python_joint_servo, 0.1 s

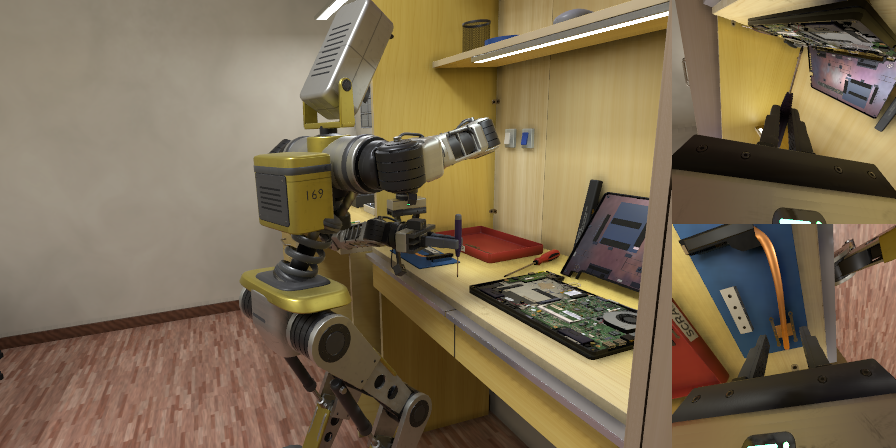R joints 98 -2 -109 88 99 -71 18, 377 82 54, 0 0 -100, -93 36 0, 43. L joints 35 7 -95 119 -30 -35 61, 200 -237 130, 25 -97 0, 97 25 0, 13. Torso joints 312. Base. Camera -572 -837 399, 58 78 -22, 80 -60 -5
right.servo_j([1.717, -0.041, -1.902, 1.536, 1.736, -1.241, 0.321])
right.gripper.move(0.043)
left.servo_j([0.603, 0.119, -1.657, 2.079, -0.531, -0.606, 1.070])
left.gripper.move(0.013)
torso.move(0.312)
base.move(0.000, 0.000, 0.000)

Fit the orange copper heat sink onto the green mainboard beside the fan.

right.servo_j([1.705, -0.043, -1.910, 1.532, 1.726, -1.233, 0.322])
left.gripper.move(0.000)
